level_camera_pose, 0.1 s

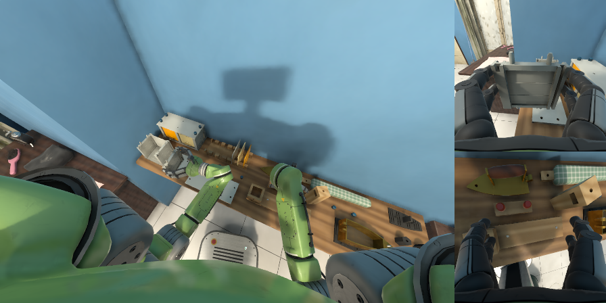R 275 668 237, 37 91 19, 84 -24 -49, 126, tips 18 -74 147, 18 74 147, -18 74 147, -18 -74 147. L -253 629 360, -93 13 34, 34 -1 94, 110, tips 19 63 147, 18 -63 147, -18 -63 147, -18 63 147. Base. Camera 1651, 0 84 55, 100 0 0
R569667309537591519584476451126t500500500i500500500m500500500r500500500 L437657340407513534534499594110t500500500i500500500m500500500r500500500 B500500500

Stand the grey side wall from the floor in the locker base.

R569667309537591518584476451126 L437666348408513537537500593095t500482501i500534501m500532502r500468501
